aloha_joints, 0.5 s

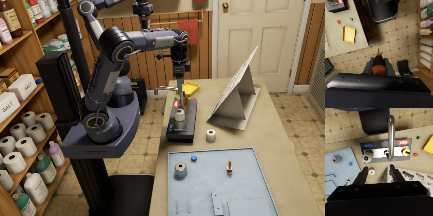R joints -21 32 23 91 -27 76 56, 411 -2 255, 0 0 -100, 7 100 0, 63. L joints -23 -28 -38 89 -37 105 45, 189 490 381, 0 -1 -100, -94 34 -1, 29. Torso joints 574. Base. Camera 488 -1055 867, -14 81 -57, 99 10 -10
[-0.396, -0.486, -0.662, 1.554, -0.651, 1.828, 0.786, 0.26, -0.361, 0.552, 0.395, 1.587, -0.479, 1.321, 0.985, 0.58, 0.574, 0.000, 0.000, 0.000]

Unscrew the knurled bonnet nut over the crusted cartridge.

[-0.396, -0.486, -0.662, 1.554, -0.650, 1.829, 0.786, 0.00, -0.566, 0.830, 0.404, 1.330, -0.524, 1.355, 1.158, 0.58, 0.574, 0.000, 0.000, 0.000]
